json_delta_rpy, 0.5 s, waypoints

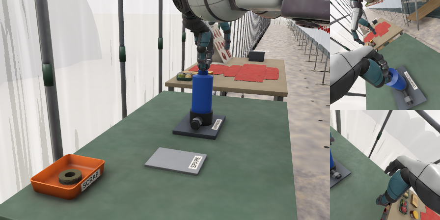R 780 -245 1025, 0 0 -100, 99 17 0, 94, tips 22 0 153, 30 115 155, 5 115 155. L 763 57 992, 0 0 -100, 5 100 0, 19, tips 29 -37 153, 34 -79 154, 8 -75 153. Base. Camera 556 1124 1171, 29 -91 -31, -95 -31 1

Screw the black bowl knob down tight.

{"right": {"position": {"x": -1.4, "y": -0.2, "z": 0.9}, "rotation": {"roll": 0.1, "pitch": -0.1, "yaw": 0.0}, "thumb": {"thumb_x": 0.1, "thumb_y": 0.1, "thumb_z": 0.0}, "index": {"index_x": -0.1, "index_y": -0.3, "index_z": 0.0}, "middle": {"middle_x": 0.0, "middle_y": 0.2, "middle_z": 0.0}}, "left": {"position": {"x": -0.9, "y": 0.0, "z": 1.0}, "rotation": {"roll": 0.0, "pitch": -0.2, "yaw": -0.3}, "grip": 0.04, "thumb": {"thumb_x": -8.7, "thumb_y": -39.5, "thumb_z": -17.1}, "index": {"index_x": -2.6, "index_y": 20.1, "index_z": -6.9}, "middle": {"middle_x": -0.2, "middle_y": 15.6, "middle_z": -7.7}}}
